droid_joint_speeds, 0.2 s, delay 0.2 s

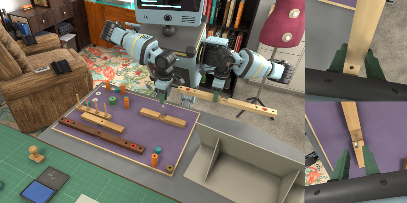R joints 150 -6 -103 82 -59 80 -8, 435 107 135, 1 0 -100, 100 -1 1, 25. L joints 132 81 -75 140 112 -106 -27, 314 330 134, 0 0 -100, -100 -1 0, 33. Torso joints 355. Base. Camera 1235 411 798, -71 -32 -62, -42 91 1

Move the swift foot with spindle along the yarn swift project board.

[-0.12, -0.02, -0.09, 0.05, -0.11, -0.13, 0.01, 0.77, 0.00, 0.00, 0.00, 0.00, 0.00, 0.00, -0.01, 0.78, 0.000, 0.000, 0.000, 0.00]
